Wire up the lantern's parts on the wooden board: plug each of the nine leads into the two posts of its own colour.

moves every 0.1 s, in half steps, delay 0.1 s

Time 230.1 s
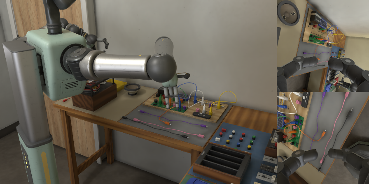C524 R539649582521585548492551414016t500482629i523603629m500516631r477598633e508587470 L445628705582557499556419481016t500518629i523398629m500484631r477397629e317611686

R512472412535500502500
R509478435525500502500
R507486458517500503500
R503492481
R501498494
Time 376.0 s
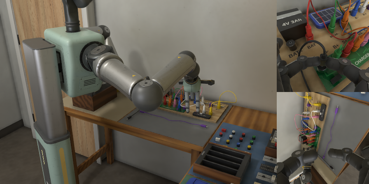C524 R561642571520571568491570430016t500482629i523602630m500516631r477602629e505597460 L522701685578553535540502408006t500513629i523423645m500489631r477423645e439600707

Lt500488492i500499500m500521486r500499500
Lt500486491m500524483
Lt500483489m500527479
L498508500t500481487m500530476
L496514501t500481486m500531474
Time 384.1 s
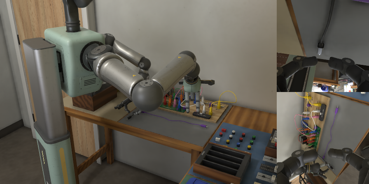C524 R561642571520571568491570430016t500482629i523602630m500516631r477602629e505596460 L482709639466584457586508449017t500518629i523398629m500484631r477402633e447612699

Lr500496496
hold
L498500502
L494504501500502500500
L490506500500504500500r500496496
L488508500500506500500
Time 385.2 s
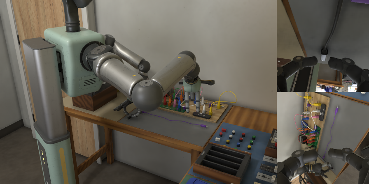C524 R561642571520571568491570430016t500482629i523602630m500516631r477602629e505596460 L480712639465584459583508445017t500518629i523398629m500484631r477402633e448613698

L498510500
L498510500r500496496
L498510500
L496510501
L498498500i500501501
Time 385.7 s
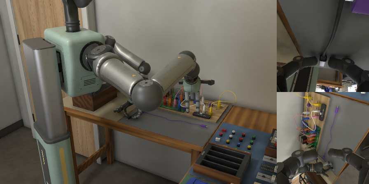C524 R561642571520571568491570430016t500482629i523602630m500516631r477602629e505596460 L480714639465584458583508445016t500517628i523397628m500484631r477401633e448615697

L496498501
Li500501501r500496496
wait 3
L496500501t500499500m500501500
L496502501t500496500m500505500
Lt500495500
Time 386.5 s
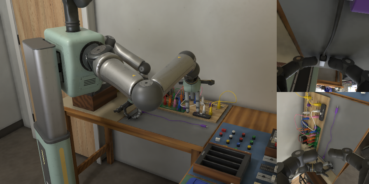C524 R561642571520571568491570430016t500482629i523602630m500516631r477602629e505596460 L480714639465584459583508445016t500518629i523398629m500484631r477402633e448614697

Lm500505500
Lt500496500m500505500
Lt500499499m500505498r500496496
Lt500494495i500504504m500513491r500498499
Lt500488492i500506505m500520485r500502501
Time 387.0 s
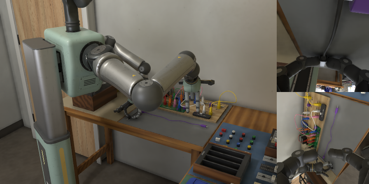C524 R561642571520571568491570430016t500482629i523602630m500516631r477602629e505596460 L480714639465584459583508445008t500515629i523397629m500489631r477402633e448614697

Lt500487491m500521484r500505504
Lt500486492i500506505m500522485r500506505
L498498498i500506505r500507505
L498482498498500498500m500523484
L498458498i500506505
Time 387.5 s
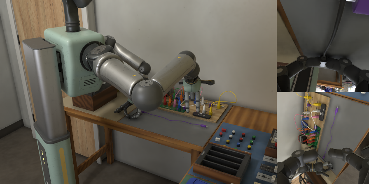C524 R561642571520571568491570430016t500482629i523602630m500516631r477602629e505596460 L480714639464584459583509445006t500513628i523400631m500489630r477409638e448614697

L498424500500500498500t500488492i500506505m500521485r500505503e495448519
L498396500501502496500t500491495i500507505m500516490r500507504e492422524
L496386503511504484500t500494497i500507505m500511493r500507504e477414531
L499390504523504471500i500506504m500512493e473406529
L510402523529506468500i500506503m500511493r500503502e481396516
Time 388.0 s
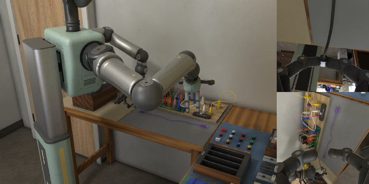C524 R561642571519571568491570430016t500482629i523602630m500516631r477602629e504596460 L480690640471589465583505444007t500514628i523410639m500490631r477417643e443594705

L526418542531508468500i500504502r500502501
L540444566529508468500i500503502r500501500
L551468580527510469500i500505502r500500499
L555482590527510471500i500504502r500501500
L555486592528510473500t500492496i500502501m500514492r500503501
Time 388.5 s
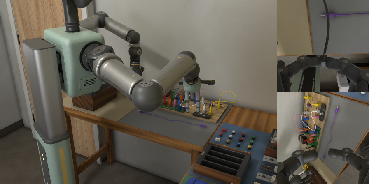C524 R561642571520571568491570430016t500482629i523602630m500516631r477602629e505597460 L491675656499600491578496438007t500514628i523418643m500490631r477419644e438578707

L555486592528512473500t500491495i500503501m500516490
L557486589528512473500t500489494i500502501m500518488e487484504
L555488588530510472500t500488493i500502501m500520486e489488504
L555488588531510470500t500487492i500502501m500522484e480504512
L552490586533508468500t500486491m500523483e478516514
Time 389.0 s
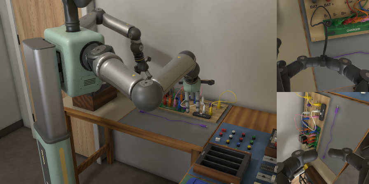C524 R561642571520571568491570430016t500482629i523602630m500516631r477602629e505596460 L508671681524596516570494429006t500513628i523421645m500490631r477422645e433575709

L550490586534508465500i500501500
L549498580538508463500i500501500
L549512577540506462500
L541540560538504463500
L530566543536504463500
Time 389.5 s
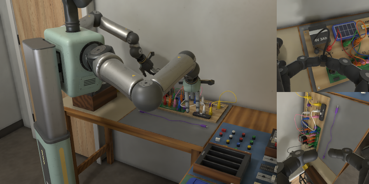C524 R561642571520571568491570430016t500482629i523602630m500516631r477602629e505597460 L524671703555573542563498422006t500513628i523423645m500489631r477422645e429583712

L518582529526502473500e506570501
L507588517516500485500e515570493
L503572508507500493500e521548490
L502550500e519528491
L500524498t500487492m500522484e511514494
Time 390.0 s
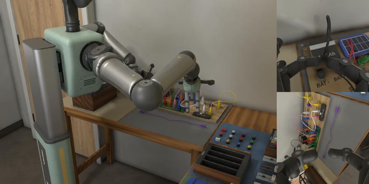C524 R561642571520571568491570430016t500482629i523602630m500516631r477602629e504596460 L528690709565555552562501421006t500513628i523423645m500489631r477422645e433597711

Lt500490494i500501501m500517488r500502501
L498500498t500494497i500502501m500512493r500503501
Lr500502501
Li500500499r500499500
Li500499499m500511493
L493504497t500492496i500498499m500514491
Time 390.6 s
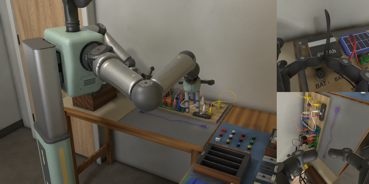C524 R561642571520571568491570430016t500482629i523602630m500516631r477602629e505597460 L528693709566555552561501421006t500514628i523424645m500490631r477423646e433598710

L484518493504500499500t500492495m500515490e496520501
L480526489t500491495m500516490e494532499
L485526495e498524498
L494520499
L498518500
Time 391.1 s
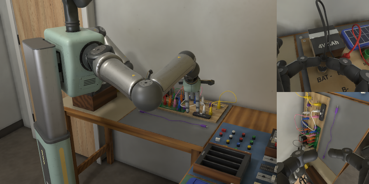C524 R561642571520571568491570430016t500482629i523602630m500516631r477602629e505596460 L525699708566554553562502421006t500513628i523422645m500490631r477422645e433603710

L498514500502500500500
hold
Lt500490494m500517489
Lt500489494m500518489
Lm500519488
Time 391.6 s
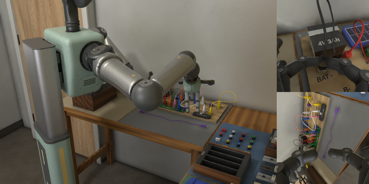C524 R561642571520571568491570430016t500482629i523602630m500516631r477602629e505596460 L526700707566553553562503421006t500513628i523422645m500490631r477422645e434603709

L498504500t500486491m500523484
L498512500t500484490m500526481
L496514501t500482488m500528478
L498510500t500481486m500530475
hold
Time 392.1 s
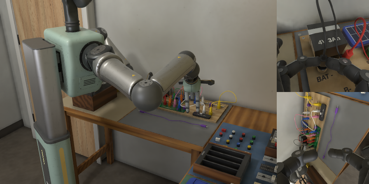C524 R561642571520571568491570430016t500482629i523602630m500516631r477602629e505596460 L526702707566553553562503421006t500513628i523422645m500489631r477422645e435604709

hold
L498502500
L498500502t500484490i500495498m500526481r500495497
Lt500494496i500485492m500512492r500486492
L498498502t500503500i500481489m500498499r500481488
L498494502t500505501i500483489m500494500r500486491
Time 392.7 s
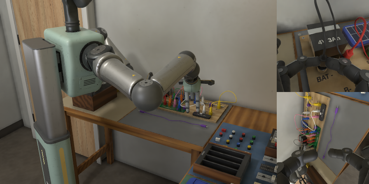C524 R561643571520571568491570430016t500482629i523602630m500516631r477602629e505596460 L526702708566554553562503421006t500513628i523413641m500489631r477414641e434604709

L500488502t500505501i500488490m500494500r500488492
L501476504t500504501m500495500r500492494
L501468504t500502500m500498500r500494495
L500476502t500501500i500496496m500501500
Lt500499500i500496496m500501500
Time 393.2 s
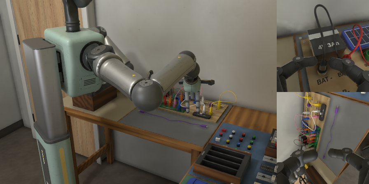C524 R561642571520571568491570430016t500482629i523602630m500516631r477602629e505596460 L526697708566553553562503421018t500518629i523402633m500483630r477398630e433602710

L498498500
hold
Lt500498500m500502500
Lt500495500m500505500
hold
L498500500t500496500m500505500
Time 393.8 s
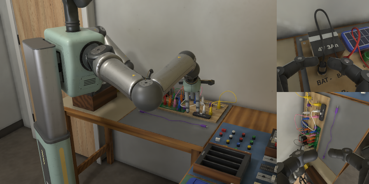C524 R561642571520571568491570430016t500482629i523602630m500516631r477602629e505596460 L526696708566553553562503421009t500514629i523402633m500487630r477397629e433602710

Lt500497500m500505500
Lt500497500m500505500
Lt500496500m500505500
Lt500496500m500505500
Lt500496500m500505500
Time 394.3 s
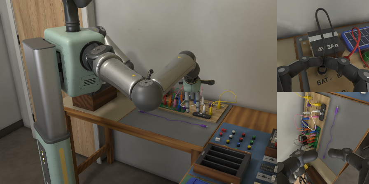C524 R561642571520571568491570430016t500482629i523602630m500516631r477602629e505596460 L526697708566553553562503421000t500511630i523402633m500493631r477397629e433602710

Lt500496497i500496497m500506496r500501501
Lt500491493i500499499m500515490r500505504
L496502501t500488492i500503502m500518487r500506505
L496504501t500492495i500506504m500513492r500506505
L496514501t500495497i500506505m500508496r500506505
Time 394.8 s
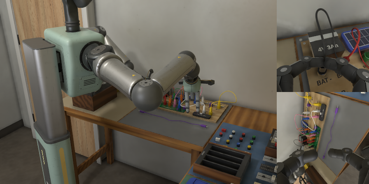C524 R561642571520571568491570430016t500482629i523602630m500516631r477602629e505596460 L526696708566553553562503421000t500509628i523404634m500496629r477403633e433602710

L496524499t500497499i500506504m500504498r500506504
L493534497i500502501r500503502
L494536499i500498498r500499500
L489538498r500497498
L487536498t500498500
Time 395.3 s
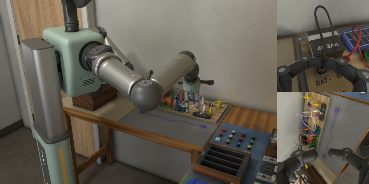C524 R560642571520570568491571430016t500482629i523602630m500516631r477602629e505596460 L527698708566552554562502422000t500509628i523406636m500493629r477405636e434603709

Li500498499r500499499
Lt500496499m500509497
hold
Lt500495499i500501501m500511497r500501500
L489526498m500511496
L494514499t500498500i500499499m500506498r500498499
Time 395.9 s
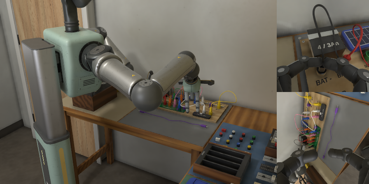C524 R561642571520571568491571430016t500482629i523602630m500516631r477602629e505596460 L527699708566552554562502422000t500509628i523404635m500492630r477406635e434603709

L498500502t500504501i500496496m500498500r500495496
L498498502t500508501i500493494m500492501r500493494
L496498501t500508501m500491501
L486490490t500507501
L474478480m500497500
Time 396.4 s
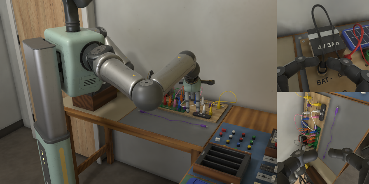C524 R561643571520571568491570430016t500482629i523602630m500516631r477602629e505596460 L526698708566554553561503421015t500517629i523398629m500484631r477398629e433602710

L455464466t500501500
L436452451
L426446438
L424444428
L428450418
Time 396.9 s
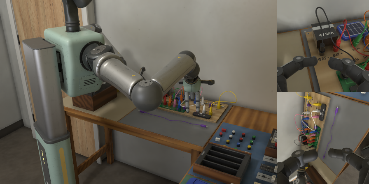C524 R561642571520571568491570430016t500482629i523602630m500516631r477602629e505596460 L509686693566554553561503421017t500518629i523397629m500484631r477398629e423599715

L435458412
L442462415
L450464426e461576489
L466472447e486542490
L480482467e499520494
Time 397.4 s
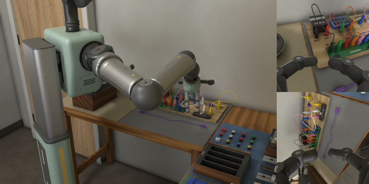C524 R561642571520571568491570430016t500482629i523602630m500516631r477602629e505596460 L495675673566554553561503421017t500518629i523397629m500484631r477398629e411618714

L491492483e506508497
L495498495e504500499
hold
hold
hold
B500494504
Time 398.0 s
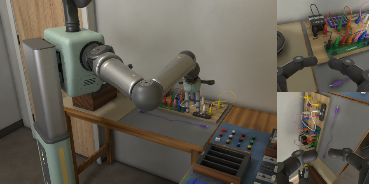C524 R561642571520571568491570430016t500482629i523602630m500516631r477602629e505596460 L494674671566553553561503421017t500518629i523397629m500484631r477398629e411619714

B500484510
B500473518
B501463524
B502453531
B502447535
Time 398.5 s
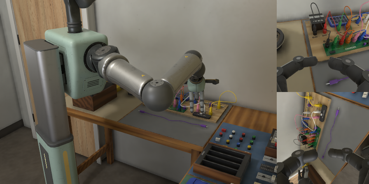C524 R568642570516571569495570429016t500482629i523602630m500516631r477602629e523596455 L496674665563553557566502425017t500518629i523397629m500484631r477398629e410619700

B502442539
B502439541
B502438541
B502440540
B502443538
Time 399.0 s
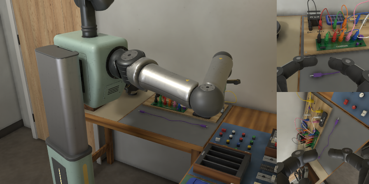C524 R588642567505571571506570429016t500482629i523602630m500516631r477602629e561596447 L502674651553553566577503436017t500518629i523397629m500484631r477398629e412619673

B502448535
B501456530
B501464525
B500473518
B500484510
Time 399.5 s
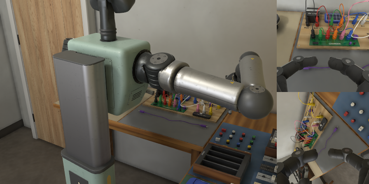C524 R604643568496571571514570430016t500482629i523602630m500516631r477602629e587596446 L508674641545553571584503445017t500518629i523397629m500484631r477398629e415619654

hold
hold
L511504502495502495500 B500500500
L532510498490502490500
L560514493480500481500
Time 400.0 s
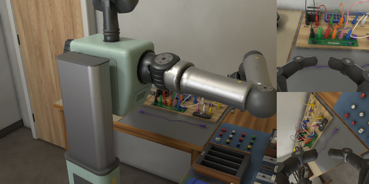C524 R604642569496571571515570430016t500482629i523602630m500516631r477602629e589596445 L511675641546554570584499446017t500518629i523397629m500484631r477398629e418619653

L580520492471498475500
L584524493462498472500
L584524493458496473500
L578524492457492475500e504608442
L574522491455490478500e522596441
